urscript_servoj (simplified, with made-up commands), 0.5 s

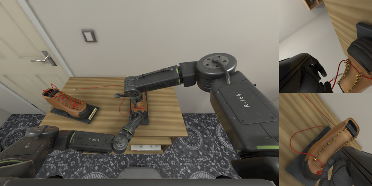R joints 93 8 -114 94 73 -72 91, 466 22 189, -35 -11 -93, 94 -5 -34, 0, tips 15 34 90, 16 42 91, 6 38 54, -8 35 48, -18 34 44. L joints 41 36 -101 118 -52 -65 15, 434 23 175, 97 18 -17, -18 98 0, 6, tips 14 -26 90, 15 -53 92, 5 -37 62, -9 -33 56, -18 -33 50. Torso joints 845. Base. Head 0 50. Camera 131 1 711, 64 0 -77, 0 -100 0
right: servoj([1.6153, 0.1472, -1.9917, 1.6332, 1.2696, -1.2624, 1.5798])
right: rq_move(255)
right: set_thumb([0.015, 0.034, 0.090])
right: set_index([0.016, 0.042, 0.091])
right: set_middle([0.006, 0.038, 0.054])
right: set_ring([-0.008, 0.035, 0.048])
right: set_little([-0.018, 0.034, 0.044])
left: servoj([0.7142, 0.6267, -1.7559, 2.0600, -0.9088, -1.1270, 0.2683])
left: rq_move(235)
left: set_thumb([0.014, -0.026, 0.090])
left: set_index([0.015, -0.053, 0.092])
left: set_middle([0.005, -0.037, 0.062])
left: set_ring([-0.009, -0.033, 0.056])
left: set_little([-0.018, -0.033, 0.050])
set_torso([0.845])
set_base([0.000, 0.000, 0.0000])
set_head([0.0009, 0.8736])

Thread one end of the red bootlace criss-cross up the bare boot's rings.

right: servoj([1.6115, 0.1611, -1.9819, 1.6414, 1.2652, -1.2663, 1.6478])
right: set_thumb([0.015, 0.039, 0.088])
right: set_index([0.017, 0.037, 0.088])
right: set_ring([-0.008, 0.035, 0.049])
left: servoj([0.7395, 0.5757, -1.7528, 1.9937, -0.8810, -1.1073, 0.2824])
set_torso([0.848])
set_base([0.000, 0.000, -0.0001])
set_head([-0.0008, 0.8730])
